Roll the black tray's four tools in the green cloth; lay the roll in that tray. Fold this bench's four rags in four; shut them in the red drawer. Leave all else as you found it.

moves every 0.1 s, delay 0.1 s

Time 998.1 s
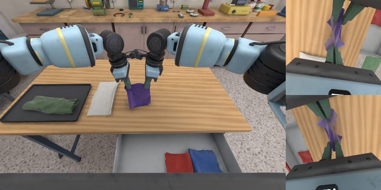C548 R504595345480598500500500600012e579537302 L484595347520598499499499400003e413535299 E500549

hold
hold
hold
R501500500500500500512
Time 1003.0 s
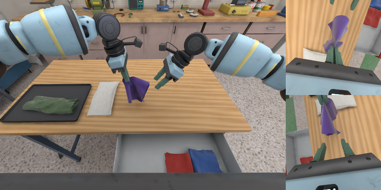C548 R515587343444583500500500600049e605546293 L484581344520598500500500400003e412528298 E500549

hold
hold
hold
R498499498500500500507
R495497496500500500514
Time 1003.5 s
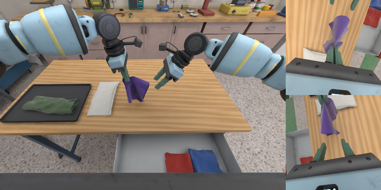C548 R515587343444583500500500600049e605546293 L484581344520598500500500400003e412528298 E500549

R493496494
R492497494
R492498496e497495502
R491499498
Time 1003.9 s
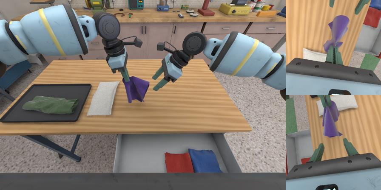C548 R511586340444583500500500600063e604544293 L484581344520598500500500400003e412528298 E500549

R490501499
R489503500500500500503
R488505500
R488505500500500499500
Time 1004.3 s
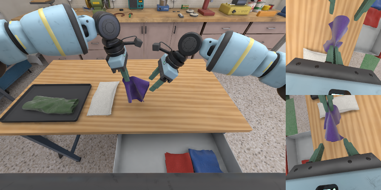C548 R507586340444583500500500600066e600544295 L484581344520598500500500400003e411528298 E500549

R488505500
R489504500
R492504501500500499500
R494503500
